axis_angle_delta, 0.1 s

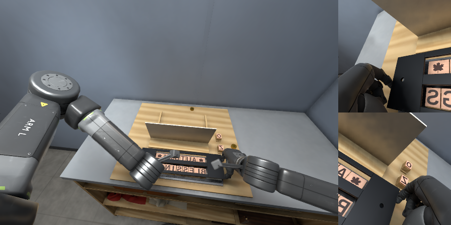R 361 -180 924, 0 5 -100, 100 -2 0, 35, tips 8 13 124, 12 84 125, 6 43 73, -9 41 64, -21 39 59. L 321 152 920, -1 8 -100, -79 -61 -4, 46, tips 15 -5 124, 15 -88 125, 6 -44 74, -10 -40 66, -21 -39 60. Base. Head 7 42. Camera 76 9 1468, 73 9 -68, 12 -99 0

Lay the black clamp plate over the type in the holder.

right position: -0.2 0.8 -0.3; rotation: 0.59 -0.12 0.80 1.5; gripper: 3.8; thumb: 0.7 -0.3 0.1; index: 0.2 -0.2 0.0; middle: 0.0 0.0 -0.1; ring: 0.0 0.0 -0.1; little: 0.0 0.0 0.0
left position: 0.1 -0.7 -0.4; rotation: -0.36 -0.19 -0.91 1.8; gripper: 3.1; thumb: 0.0 0.0 0.0; index: 0.5 1.7 -0.1; middle: 0.0 0.0 0.0; ring: 0.0 0.0 0.0; little: 0.1 0.0 -0.1
base: 0.0 0.0 0.0
